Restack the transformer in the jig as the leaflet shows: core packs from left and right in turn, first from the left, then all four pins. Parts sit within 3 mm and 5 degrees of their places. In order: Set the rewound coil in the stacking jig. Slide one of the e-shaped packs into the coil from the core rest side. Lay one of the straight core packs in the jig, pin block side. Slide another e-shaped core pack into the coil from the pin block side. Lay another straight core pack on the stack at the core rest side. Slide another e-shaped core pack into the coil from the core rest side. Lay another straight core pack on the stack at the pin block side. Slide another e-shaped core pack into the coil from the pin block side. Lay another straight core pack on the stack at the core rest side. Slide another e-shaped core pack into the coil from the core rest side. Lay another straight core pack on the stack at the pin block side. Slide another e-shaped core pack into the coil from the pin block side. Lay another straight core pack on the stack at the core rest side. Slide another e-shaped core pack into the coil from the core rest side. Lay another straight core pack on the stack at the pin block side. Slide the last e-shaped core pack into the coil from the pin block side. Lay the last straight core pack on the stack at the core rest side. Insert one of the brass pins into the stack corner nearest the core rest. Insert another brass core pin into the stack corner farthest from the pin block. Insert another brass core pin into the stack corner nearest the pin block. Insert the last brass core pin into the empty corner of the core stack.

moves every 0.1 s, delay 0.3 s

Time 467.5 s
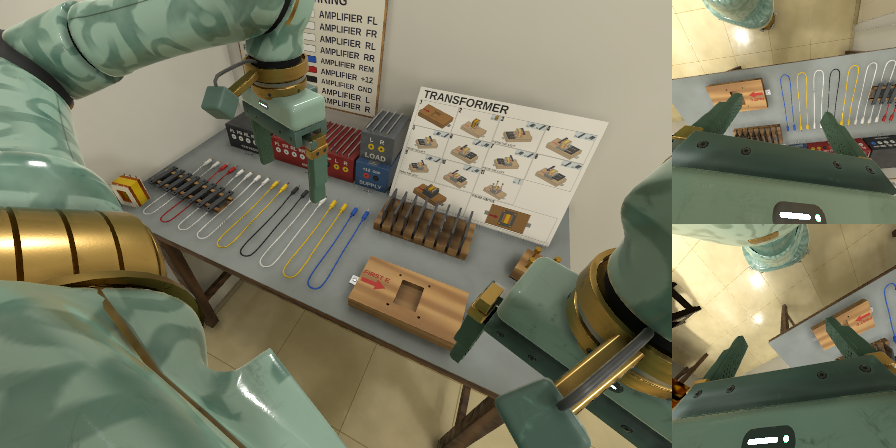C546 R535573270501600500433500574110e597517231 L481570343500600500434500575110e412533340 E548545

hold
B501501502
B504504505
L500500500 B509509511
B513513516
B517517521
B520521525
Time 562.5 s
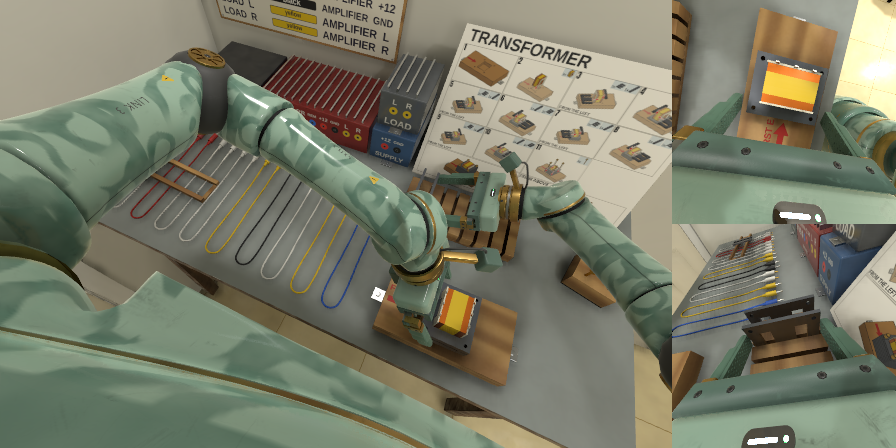C560 R545633346417542538542501591096e590582258 L538630287538591482457500410110e458561332 E525560

R499473499 L474483515497492503500
R498468496499499497500 L465485521495485505500
R495468490497499493500 L458490525493479507500
R491475482494500487500 L454494526492475508500
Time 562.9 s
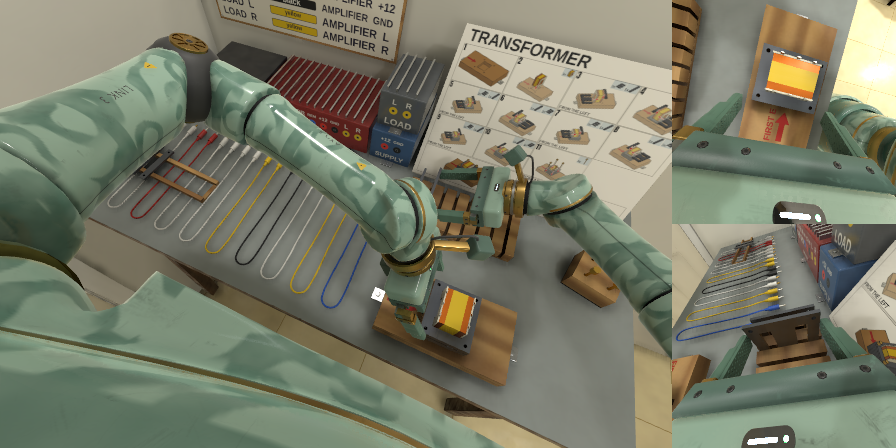C560 R545627346417542538542501591096e593581256 L533626290538591483461499408110e454558334 E525560

R488483476492500482500 L453496527492473509500
R487490472490499479500 L453497527492472509500
R487496470488499478500e511458512 L453498528492472509500
R487499469488500477500 L452499528493472509500
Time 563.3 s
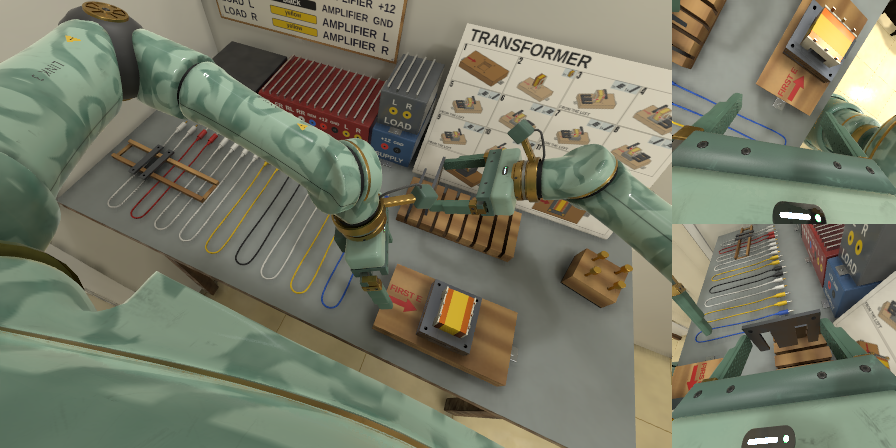C560 R542616340425556535542500591096e604573252 L515621301534593485494486401110e435552336 E525560

R488499469488500476500 L452500528493471508500
R488499468488500475500 L453500528494471508500
R488500469488500475500 L453500528494472508500
R489501469488500475500 L453500528494471508500
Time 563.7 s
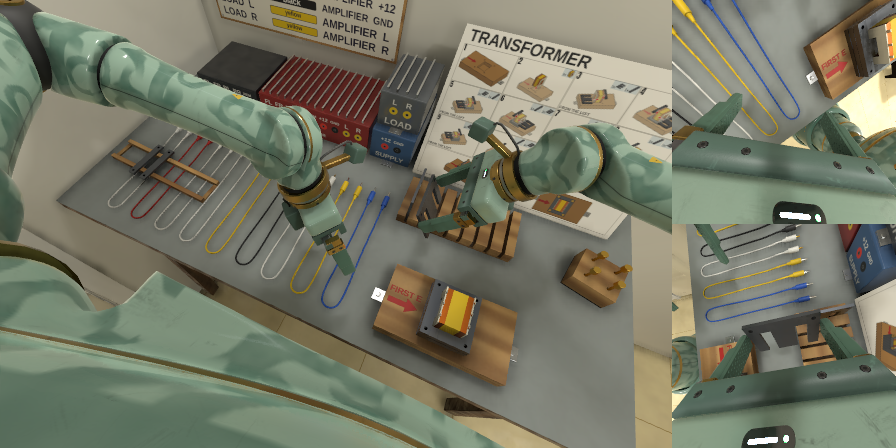C560 R537615327449583523542500591096e609556256 L495621313528595487537477410110e414546332 E525560

R489501469488500475500 L453501527495471508500
R489501469488500475500 L454501527496471507500
R488502468488499475500 L454501527496471507500
R488503468489500476500 L453502528496471507500
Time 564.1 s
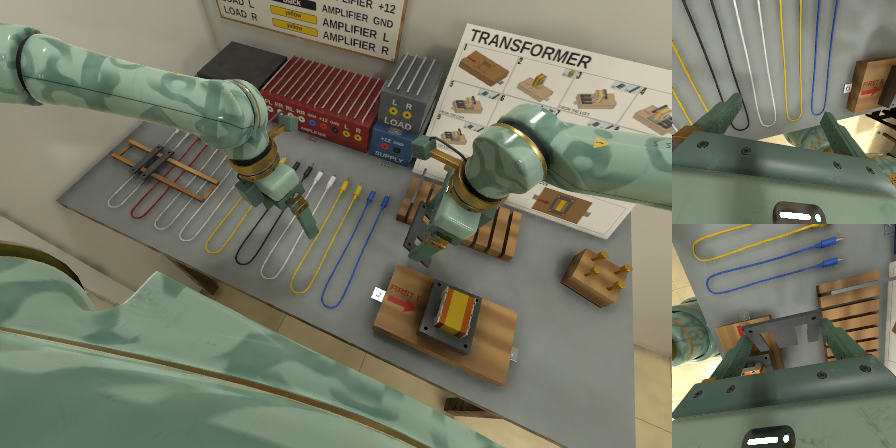C560 R532616312488599506542500591096e598539271 L472621327521597490578477442110e393542321 E525560

R489505470489500477500 L453502528497471507500
R492511474490500480500 L454502528498471507500
R494516479493500485500 L454502528498471506500
R498517485496500491500 L454503527498471506500
